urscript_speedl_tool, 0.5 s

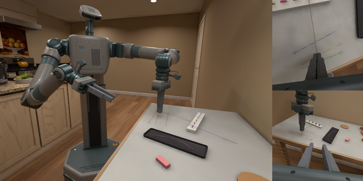R -114 176 622, 89 43 -13, -14 0 -99, 30. L 132 262 703, -2 100 2, -59 1 -80, 1. Camera 304, 0 22 98, 100 -2 0

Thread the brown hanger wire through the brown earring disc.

speedl(in_tool([0.000, 0.000, 0.000, 0.00, 0.00, 0.00]), a=5) # right
rq_move(195) # right
speedl(in_tool([0.001, 0.001, -0.001, 0.00, 0.00, 0.00]), a=5) # left
rq_move(247) # left
